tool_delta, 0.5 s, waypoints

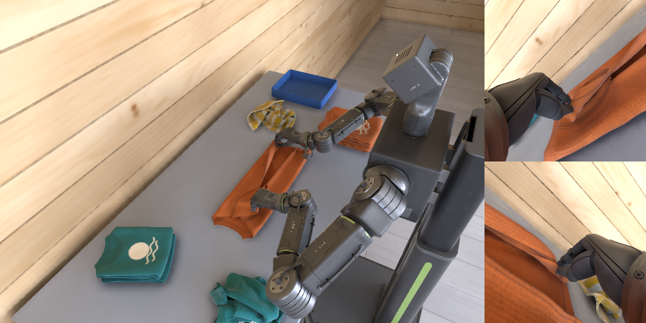R 103 952 1121, -56 77 32, -66 -64 39, 0, tips 13 31 105, 18 43 106, 8 45 106, -11 39 102, -23 40 92. L 7 929 776, -41 88 25, 75 48 -46, 0, tips 12 -33 104, 18 -43 106, 3 -41 107, -10 -38 102, -23 -40 92. Base. Camera 981, -3 68 73, 100 5 0

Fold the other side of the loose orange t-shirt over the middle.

R499504504498499501500t504532482i497480490m497488494r500500500l499500500 L498492507500500500500t505470484i498520490m502511493r500500500l500500500 B501500500
